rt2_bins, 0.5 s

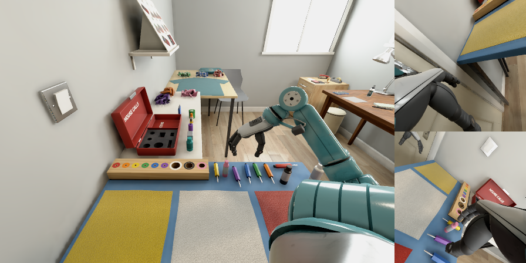R 294 -518 992, -1 0 -100, 87 50 -1, 59, tips 15 9 124, 21 84 125, 4 83 125. L 330 107 849, 0 0 -100, -100 0 0, 96, tips 15 12 123, 21 -106 124, 4 -106 125. Base. Head -50 32. Camera 136 -68 1358, 55 -65 -53, -77 -64 0

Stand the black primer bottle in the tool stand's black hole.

0 78 92 125 128 127 128 132 128 136 129 128 123 128 128 125 128 128 128 128 128 128 128 0 128 128 128 128 128 128 128 128 128 128 128 128 128 128
